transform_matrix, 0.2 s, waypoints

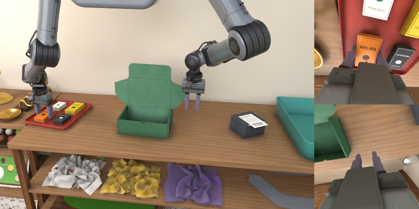R 126 -270 1023, 0 0 -100, 2 -100 0, 35. L 159 474 883, 0 0 -100, -10 -100 0, 60. Base. Camera -966 -308 1544, 89 16 -43, 18 -98 1
right matrix: 1.000 0.015 0.004 0.126 0.015 -1.000 -0.002 -0.270 0.004 0.002 -1.000 1.023; gripper: 0.035
left matrix: 0.995 -0.097 0.001 0.159 -0.097 -0.995 0.003 0.474 0.001 -0.003 -1.000 0.883; gripper: 0.060
base: 0.000 0.000 0.000

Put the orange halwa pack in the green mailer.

right matrix: 1.000 0.015 0.004 0.127 0.015 -1.000 -0.002 -0.270 0.004 0.002 -1.000 1.023
left matrix: 0.995 -0.099 0.003 0.159 -0.099 -0.995 0.000 0.474 0.003 0.000 -1.000 0.883; gripper: 0.055
